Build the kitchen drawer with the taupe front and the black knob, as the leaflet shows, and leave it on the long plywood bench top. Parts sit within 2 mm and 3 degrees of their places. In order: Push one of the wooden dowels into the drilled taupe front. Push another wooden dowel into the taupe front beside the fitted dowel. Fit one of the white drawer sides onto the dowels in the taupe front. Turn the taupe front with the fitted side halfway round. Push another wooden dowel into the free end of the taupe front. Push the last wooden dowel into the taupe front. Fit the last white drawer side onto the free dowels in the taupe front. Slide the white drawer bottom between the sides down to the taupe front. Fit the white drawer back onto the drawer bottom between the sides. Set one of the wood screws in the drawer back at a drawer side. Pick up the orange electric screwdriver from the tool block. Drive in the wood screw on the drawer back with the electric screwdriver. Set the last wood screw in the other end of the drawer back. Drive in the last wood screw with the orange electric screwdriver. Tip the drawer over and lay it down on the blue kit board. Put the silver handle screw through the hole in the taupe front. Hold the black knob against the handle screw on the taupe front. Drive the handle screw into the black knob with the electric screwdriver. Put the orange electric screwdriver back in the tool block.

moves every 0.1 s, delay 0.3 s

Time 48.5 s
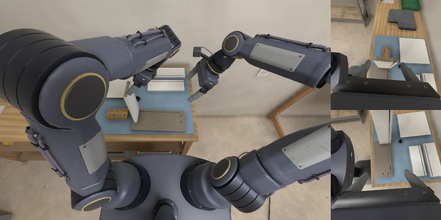C560 R521619341450587500500500600106e595546279 L465611342441581502503500600079e468534277 E500560

R448512499 L498501497499500481460
R448511500 L498501498499500481471
R448511500500501500500 L498501498500500481500
R450511499 L498500498500500482500
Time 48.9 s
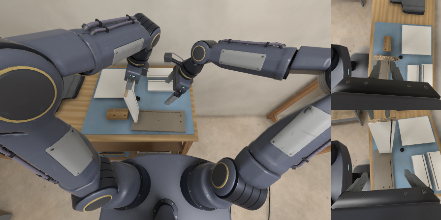C560 R499625341450587501502500600106e588549294 L464612341466594501503500600022e455531273 E500560

R450512499 L498499498499500481500
R457510500 L499500498499500481500
R469507500 L499500498500500481500
R478505500 L499498498500500481500
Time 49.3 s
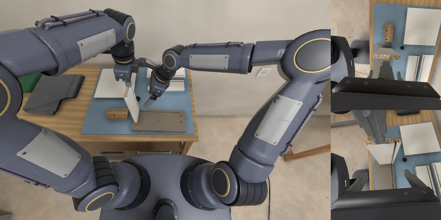C560 R477630341451587501502501600106e573551306 L463612341493600500503500600000e443531270 E500560

R480505500 L499498498499500481500
R484504500 L499498498499500481500
L501497498499500481500
R497501498 L504495497500500481500
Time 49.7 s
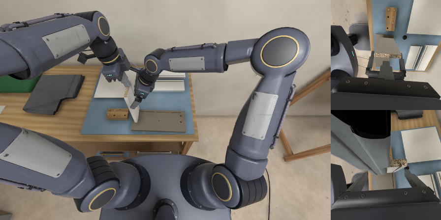C560 R464634342451587501503500600106e561554313 L463612341521598500503500600000e435531268 E500560

L504494497500501480500
R500503499500501498500 L503496497500501481500
L502500498499501484500
R501503498500500499460 L502501498499500489500
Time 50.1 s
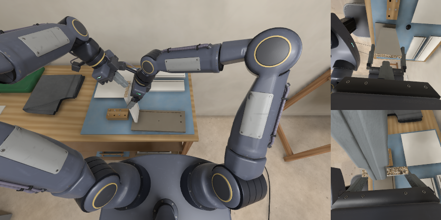C560 R460634342449586501503500600106e558555314 L461612340547588499502500600000e431532267 E500560

R501502499500500499460 L502500498500500494500
R501500498500500499460 L502499498
hold
R501500499500500499460
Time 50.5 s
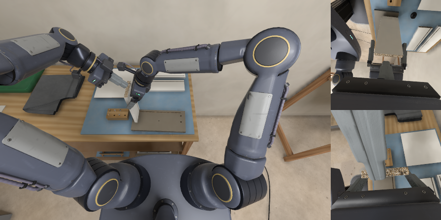C560 R460634342449586502503500600106e558554314 L461613340564577499503500600000e429533270 E500560

R501500499500500499460
R501500499500500499490
R501500499500500499490
R501500499500500499490
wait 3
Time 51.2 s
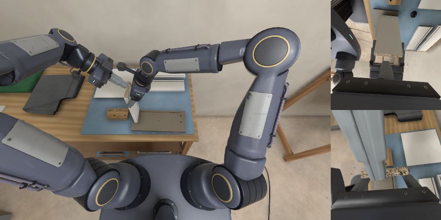C560 R460634342450586502503500600090e558554314 L461613340564577499503499600000e429533270 E500560

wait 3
L502507498
R501501499 L502515498
R501503499 L501515498
R502506499 L500510499
R502508499 L500508499
R501511499 L500509499
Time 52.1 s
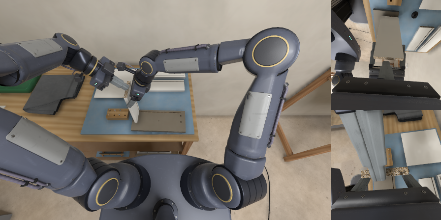C560 R460634342450586502503500600090e557554314 L461617340564576499503499600000e430533272 E500560

R501513499 L500512499499500501500
R501514499 L500514499
R501515499 L500514499
R501515500 L500514499
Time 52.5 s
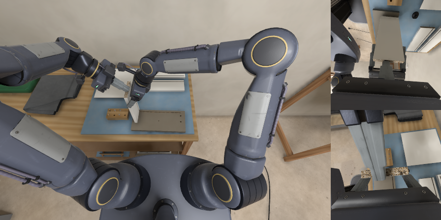C560 R460635342450586502503500600090e557555315 L461619340565576499503499600000e430534274 E500560

R501515500 L500515499
R501516500 L500516499
R501517499 L500516499
R501517499 L500517499
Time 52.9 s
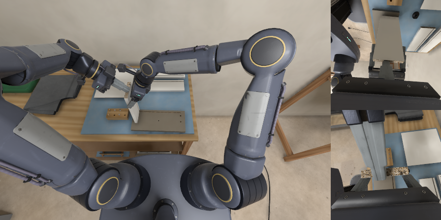C560 R460636343449586502503500600090e557556316 L461620341566575499503499600000e430534276 E500560

R501517500
hold
hold
hold
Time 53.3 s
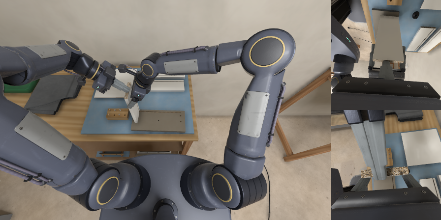C560 R460637343449586502503500600090e557556317 L461620341566575499503499600000e430534277 E500560

R501508499 L500502499
R501501499500500497518 L499488499
R502500499 L492474500
R502499499500500498500 L486468498
L490480498
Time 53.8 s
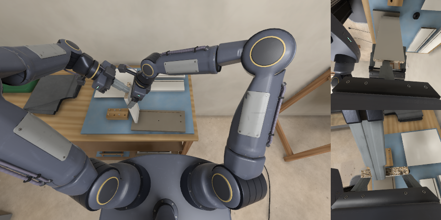C560 R460636342449586502503500600090e557556316 L461620340565576498503500600000e430534276 E500560

L497492498
R501500499
L501500499
hold
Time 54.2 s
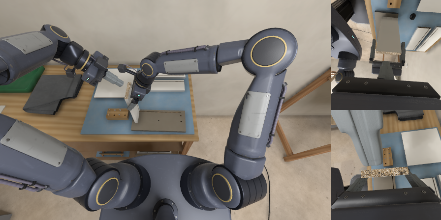C560 R460636342450587502503500600108e557555315 L457610340564577498503500600000e428533270 E500560

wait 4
R502500499 L502500499
hold
hold
hold
R502492499
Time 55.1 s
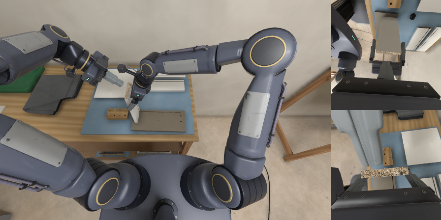C560 R461637342451587502503500600108e557555315 L458610340564577498503500600000e428533270 E500560

R504483499
R504479499 L501500498
R504477499e508496495
R505473500498502500500
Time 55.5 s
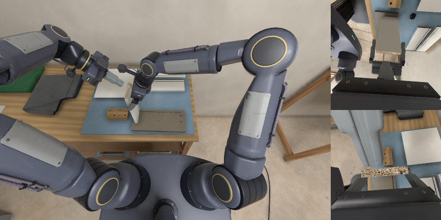C560 R461636342451587502503500600108e558555314 L458610340564577498503500600000e429533270 E500560

R507470501497504500500 L501500500500500502540
R513479502494509500500 L502504500500500508540
R519491504490513501500 L503507500501500515540
R523498506488515501500 L504508500501500518540
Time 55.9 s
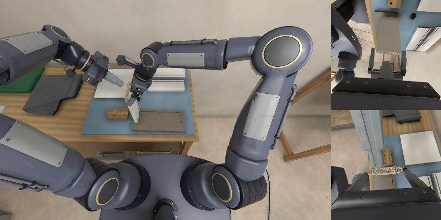C560 R463626342450587501504501600108e561552311 L458610340564577498503500600000e428533270 E500560

R523499505488515500500 L504508501501500519540
R522498505488516500500 L503509501501500519540
R523498505488516500500 L502508501501500519540
R522498505488515500500 L502508500501500519540
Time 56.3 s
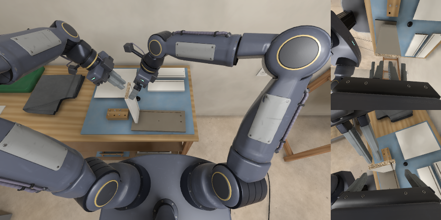C560 R470620344450587499521514597108e566550308 L459613340550587498503500600020e430533268 E500560

R522498506488515500500 L503507501501500519540
R522498506488515500500 L503507501500500519530
R523498506488516500500 L502506501501500517500
R522498505489515500500 L501503500501500510500
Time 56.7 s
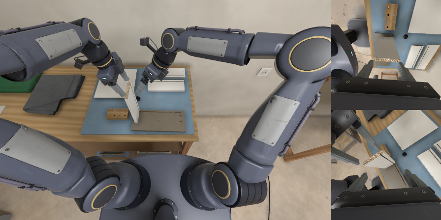C560 R479619347449586495542530585108e571549305 L459617341523597499503500600078e434532269 E500560

R521498505489515500500 L500500498500500504500
R521498505488515500500
R521498506488515500500 L500500499
R522498506488516500500
